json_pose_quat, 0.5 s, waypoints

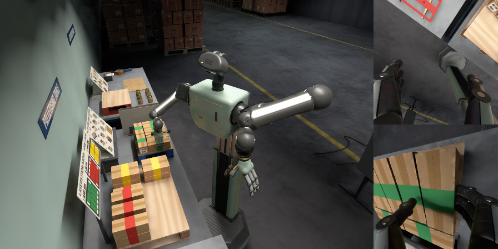R 79 -566 181, -20 -34 -92, 46 80 -39, 80, tips 0 -49 145, 23 48 146, 0 48 146, -23 48 146. L 331 354 551, 0 0 -100, 0 -100 0, 126, tips 0 76 145, 23 -74 147, 0 -74 147, -23 -74 147. Base. Camera 1024 720 1364, -59 -59 -55, -69 72 -3
{"right": {"position": [0.079, -0.566, 0.181], "rotation": [0.052, -0.252, -0.946, 0.194], "gripper": 0.080, "thumb": [0.000, -0.049, 0.145], "index": [0.023, 0.048, 0.146], "middle": [0.000, 0.048, 0.146], "ring": [-0.023, 0.048, 0.146]}, "left": {"position": [0.331, 0.354, 0.551], "rotation": [0.000, 1.000, 0.000, -0.001], "gripper": 0.126, "thumb": [0.000, 0.076, 0.145], "index": [0.023, -0.074, 0.147], "middle": [0.000, -0.074, 0.147], "ring": [-0.023, -0.074, 0.147]}, "base": [0.000, 0.000, 0.000]}

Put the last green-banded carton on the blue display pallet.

{"right": {"position": [0.090, -0.596, 0.250], "rotation": [0.053, -0.249, -0.948, 0.192], "gripper": 0.067, "thumb": [0.000, -0.037, 0.145], "index": [0.023, 0.047, 0.146], "middle": [0.000, 0.047, 0.147], "ring": [-0.023, 0.047, 0.146]}}
